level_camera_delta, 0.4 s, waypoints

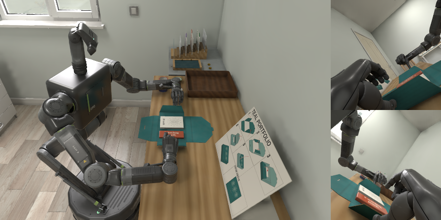R 16 835 828, 1 59 80, 1 -80 59, 43, tips 16 6 124, 15 84 125, 6 44 75, -10 40 66, -21 39 60. L 68 844 1160, 0 57 -82, 0 82 57, 46, tips 14 -16 125, 21 -77 125, 4 -77 125, -13 -78 121, -27 -80 110. Base. Camera 907, 1 61 80, 100 -1 0

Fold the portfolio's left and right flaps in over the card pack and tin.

R500502499500500500497t500504500i500501500m500500500r500500500l501500500 L500500500500500500499t501499499i500500500m500500499r500500500
